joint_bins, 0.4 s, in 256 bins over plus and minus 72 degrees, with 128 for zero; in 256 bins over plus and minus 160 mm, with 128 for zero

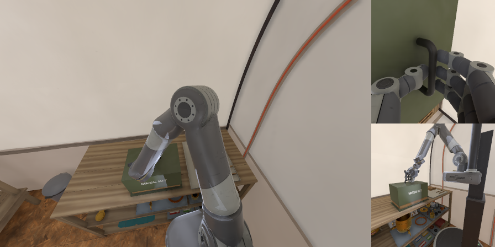R joints -3 29 41 134 -128 60 126, 549 220 271, 73 -8 -68, 67 -8 74, 7, tips 0 -18 176, 30 12 178, 0 12 178, -30 12 178. Torso joints 841. Base. Camera 23 134 960, 74 -21 -64, -27 -96 0

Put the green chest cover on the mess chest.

127 131 127 128 124 130 130 0 128 128 128 128 128 128 128 128 128 128 128 128 128 128 128 128
